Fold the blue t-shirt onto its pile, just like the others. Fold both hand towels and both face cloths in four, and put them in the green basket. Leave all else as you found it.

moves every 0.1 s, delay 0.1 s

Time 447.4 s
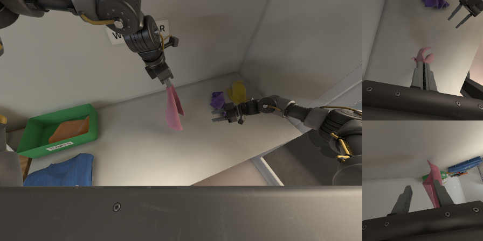C556 R541648354412547509487494401048e627584294 L484586352522594526551512415002e411506317 E500556

R483499495502506505500 L502500497500487500500
R484499496502505505500 L501501498500487500500
R484500496503505504500 L501501499500487500500
R484499496503506504500 L501500499500487500500
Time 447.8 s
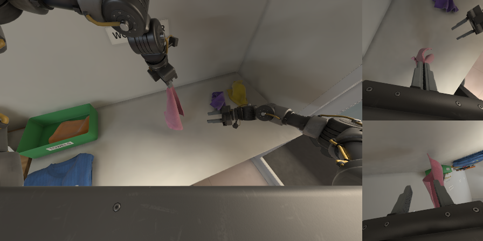C556 R534647352410541517480497402048e627589291 L484586351516594530567512426002e415505317 E500556

R485499497502506505500 L501500499500487500500
R486499497502505505500 L501500498500487500500
R486500497503505505500 L501501498500487500500
R486500498503506504503 L500501499500487500500
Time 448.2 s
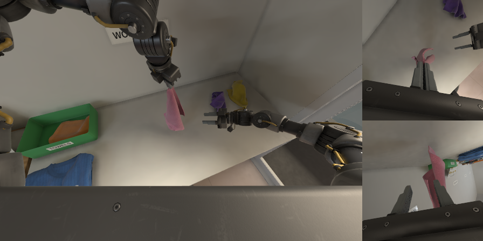C556 R528647351410534526472498404048e626595287 L485586350511594533579512440002e420504318 E500556

R487500498502506504500 L500501500500487500500
R488500498502505505500 L500500500500487500500e515491496
R489500499502505504500 L500501499500490501500e514488495
R489500499502504503500 L500502499501493500500
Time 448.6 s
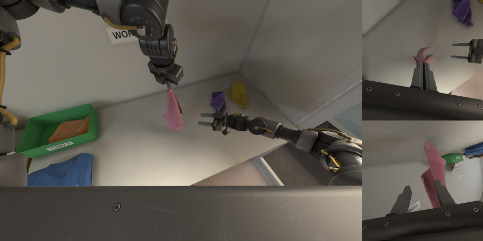C556 R522647350410527534465499406051e625600284 L485587350504594534589512456002e426501317 E500556

R489502500501503502500 L500505499e505498499
R489504502501502502500 L499509500500499500500
R489506505501502502500 L499511500
R489507505 L500514500
